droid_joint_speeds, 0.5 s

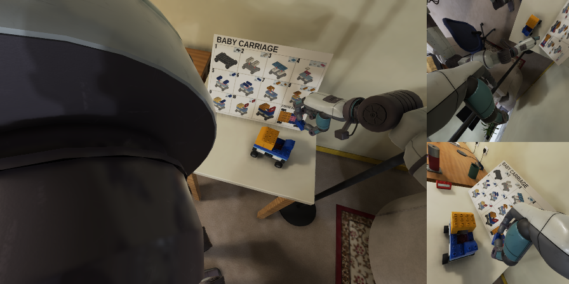R joints 102 11 -104 96 85 -35 -8, 555 283 897, 0 7 -100, -4 100 7, 7, tips 24 39 133, 26 78 136, 9 55 79. L joints 21 131 19 121 -42 43 58, 613 271 1408, 90 -3 -44, 36 63 69, 53, tips 22 -8 153, 21 -108 154, 9 -54 93. Torso joints 496. Base. Head 67 62. Camera 130 60 1445, 18 44 -88, 92 -38 0

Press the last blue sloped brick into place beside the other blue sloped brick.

[-0.10, -0.04, 0.21, -0.19, 0.64, -0.45, -1.15, 1.00, 0.000, 0.000, 0.000, 0.000, 0.000, 0.000, 0.000, 0.000, 0.000, 0.00, 0.00, 0.00, 0.00, 0.00, 0.00, 0.00, 0.55, 0.000, 0.000, 0.000, 0.000, 0.000, 0.000, 0.000, 0.000, 0.000, 0.000, 0.000, 0.000, 0.000, 0.00, 0.00]
